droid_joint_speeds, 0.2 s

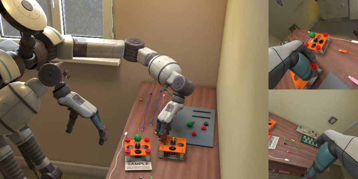R joints 83 65 -30 126 -112 98 -135, 618 -331 319, 0 0 -100, 100 0 0, 119, tips 21 -14 152, 30 130 154, 6 130 155. L joints 107 40 -90 78 120 -70 -71, 771 142 71, 0 1 -100, 21 98 1, 21, tips 21 -36 153, 34 -77 155, 9 -77 154. Torso joints 465. Base. Camera 1216 -1279 1059, -35 82 -45, 92 40 1

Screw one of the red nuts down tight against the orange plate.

[0.00, 0.00, 0.00, -0.01, 0.00, 0.00, 0.00, 0.00, 0.000, 0.000, 0.000, 0.000, 0.000, 0.000, 0.000, 0.000, 0.000, 0.06, 0.31, -0.14, 0.56, -0.57, 0.90, 1.60, 0.77, 0.001, 0.007, -0.001, 0.000, 0.000, 0.000, 0.000, -0.007, 0.000, 0.000, 0.000, 0.000, 0.00]
